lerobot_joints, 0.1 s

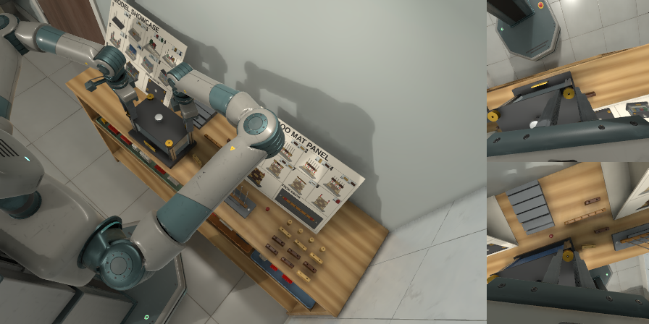R joints 111 20 -111 103 -74 73 115, 567 -46 149, 0 0 -100, -60 -80 0, 25. L joints 94 40 -88 123 -85 93 -116, 498 165 150, 0 0 -100, 31 95 0, 34. Torso joints 631. Base. Camera 74 -467 1141, 42 15 -89, 50 -86 9
{"right_j1.pos": 110.5, "right_j2.pos": 19.7, "right_j3.pos": -111.0, "right_j4.pos": 103.4, "right_j5.pos": -73.9, "right_j6.pos": 73.0, "right_j7.pos": 114.5, "right_grip.pos": 19, "left_j1.pos": 94.2, "left_j2.pos": 40.4, "left_j3.pos": -87.8, "left_j4.pos": 122.5, "left_j5.pos": -84.7, "left_j6.pos": 92.7, "left_j7.pos": -116.1, "left_grip.pos": 27, "t1.pos": 631.0, "forward.pos": 0.0, "left.pos": 0.0, "turn_left.pos": 0.0}

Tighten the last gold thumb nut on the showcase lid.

{"right_j1.pos": 110.5, "right_j2.pos": 19.7, "right_j3.pos": -111.0, "right_j4.pos": 103.4, "right_j5.pos": -73.9, "right_j6.pos": 72.9, "right_j7.pos": 114.8, "right_grip.pos": 15, "left_j1.pos": 95.0, "left_j2.pos": 40.6, "left_j3.pos": -89.0, "left_j4.pos": 122.5, "left_j5.pos": -84.5, "left_j6.pos": 91.5, "left_j7.pos": -81.4, "left_grip.pos": 27, "t1.pos": 633.0, "forward.pos": 0.0, "left.pos": 0.0, "turn_left.pos": 0.0}
